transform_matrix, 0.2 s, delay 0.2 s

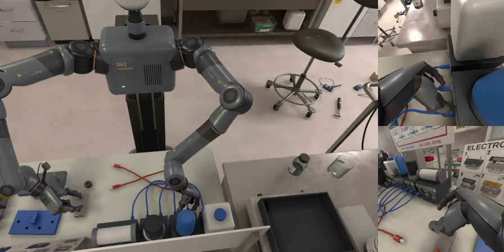R 489 -293 954, -18 65 -74, 97 26 0, 19, tips 26 20 124, 26 72 125, 6 40 65, -13 38 59. L 561 144 912, 44 -24 -87, 30 -87 40, 34, tips 21 -3 125, 25 -68 125, 6 -40 65, -13 -38 59. Base. Camera 918 36 1937, -61 14 -78, 15 99 6
right matrix: -0.190 0.966 -0.176 0.489 0.712 0.259 0.652 -0.293 0.676 -0.002 -0.737 0.954; gripper: 0.019; thumb: 0.026 0.020 0.124; index: 0.026 0.072 0.125; middle: 0.006 0.040 0.065; ring: -0.013 0.038 0.059
left matrix: 0.848 0.301 0.436 0.561 0.433 -0.868 -0.244 0.144 0.304 0.395 -0.867 0.912; gripper: 0.034; thumb: 0.021 -0.003 0.125; index: 0.025 -0.068 0.125; middle: 0.006 -0.040 0.065; ring: -0.013 -0.038 0.059
base: 0.000 0.000 0.000

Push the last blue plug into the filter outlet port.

right matrix: -0.189 0.966 -0.177 0.490 0.712 0.259 0.653 -0.293 0.676 -0.002 -0.737 0.953; index: 0.026 0.071 0.125
left matrix: 0.770 0.306 0.560 0.548 0.471 -0.865 -0.175 0.145 0.431 0.398 -0.810 0.903; gripper: 0.043; thumb: 0.035 0.006 0.123; index: 0.026 -0.069 0.125; ring: -0.013 -0.038 0.060
